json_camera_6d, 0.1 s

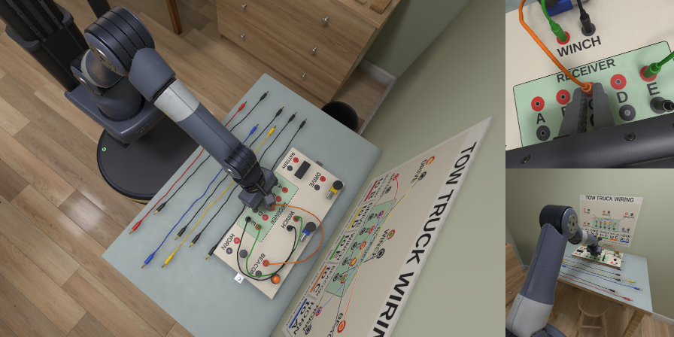R 52 110 798, 38 58 72, -60 75 -28, 10. Base. Camera 831, 7 -31 -95
{"arm": {"position": [0.052, 0.110, 0.798], "rotation": [0.706, 0.321, -0.632, -0.595, 0.752, -0.283], "gripper": 0.010}, "base": [0.000, 0.000, 0.000]}

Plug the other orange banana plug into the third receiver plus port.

{"arm": {"position": [0.052, 0.109, 0.795], "rotation": [0.704, 0.318, -0.635, -0.596, 0.751, -0.284], "gripper": 0.000}, "base": [0.000, 0.000, 0.000]}
